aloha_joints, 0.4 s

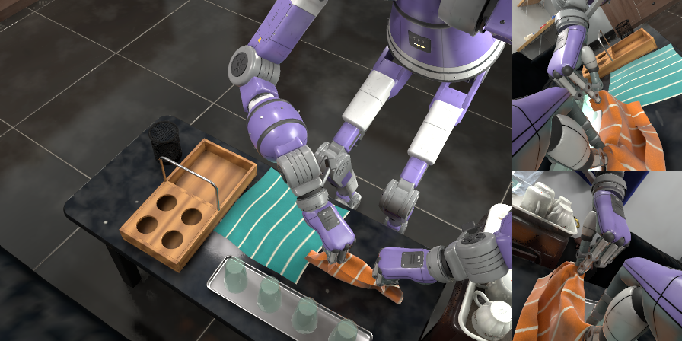R joints 70 22 -63 95 51 -45 -17, 468 93 569, 7 19 -98, 32 93 20, 0, tips 13 31 124, 18 44 123, 7 45 63, -10 43 56. L joints 73 65 -70 103 100 -31 -55, 449 193 568, 6 -12 -99, -38 92 -13, 0, tips 14 -38 125, 16 -53 126, 6 -45 63, -10 -43 56. Torso joints 231. Base. Camera 958 252 1485, -49 -38 -79, -61 79 0
[1.275, 1.139, -1.213, 1.802, 1.739, -0.536, -0.963, 0.00, 0.014, -0.038, 0.125, 0.016, -0.053, 0.126, 0.006, -0.045, 0.063, -0.010, -0.043, 0.056, 1.222, 0.380, -1.096, 1.664, 0.882, -0.779, -0.301, 0.00, 0.013, 0.031, 0.124, 0.018, 0.044, 0.123, 0.007, 0.045, 0.063, -0.010, 0.043, 0.056, 0.231, 0.000, 0.000, 0.000]

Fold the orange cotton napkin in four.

[1.345, 1.213, -1.132, 1.893, 1.796, -0.614, -0.883, 0.00, 0.017, -0.057, 0.118, 0.020, -0.034, 0.118, 0.006, -0.045, 0.063, -0.010, -0.043, 0.056, 1.338, 0.383, -1.065, 1.777, 0.896, -0.949, -0.162, 0.00, 0.016, 0.048, 0.119, 0.020, 0.032, 0.117, 0.007, 0.045, 0.063, -0.010, 0.042, 0.056, 0.231, 0.000, 0.000, 0.000]
